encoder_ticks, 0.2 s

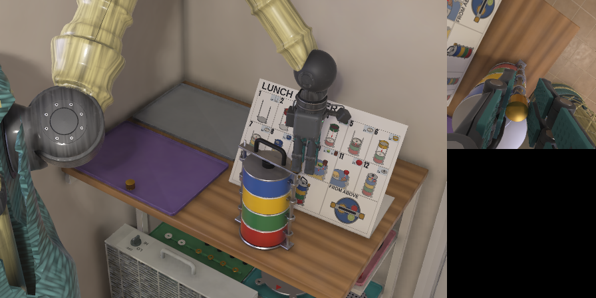R joints 137 22 -80 127 -114 44 -15, 183 -722 1133, 1 -1 -100, -86 50 -2, 25. Torso joints 815. Base. Camera -882 -269 1985, 79 -20 -59, -23 -97 2
3608,2299,1141,3499,748,2545,1878,25,815,0,0,2048

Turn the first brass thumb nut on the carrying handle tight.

3544,2288,1127,3509,797,2598,2169,21,815,0,0,2048
